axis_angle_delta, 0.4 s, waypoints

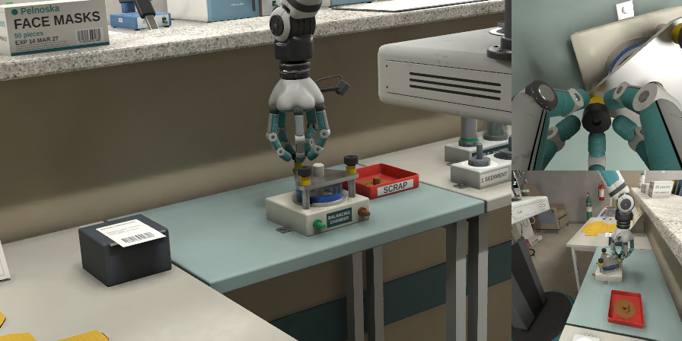R 617 15 126, 0 0 -100, -35 94 0, 32, tips 0 -25 147, 23 -7 147, 14 19 146, -14 20 146, -24 -8 147. Base. Camera -678 972 532, 81 -53 -26, -56 -82 -6

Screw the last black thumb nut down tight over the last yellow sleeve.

position: 0.0 0.0 0.0; rotation: 0.01 0.00 1.00 48.6; gripper: 3.2; thumb: 0.0 0.1 0.0; index: 0.1 -0.1 0.0; middle: -0.1 -0.1 0.0; ring: 0.0 -0.1 0.0; little: 0.1 0.0 0.0
base: 0.0 0.0 0.0
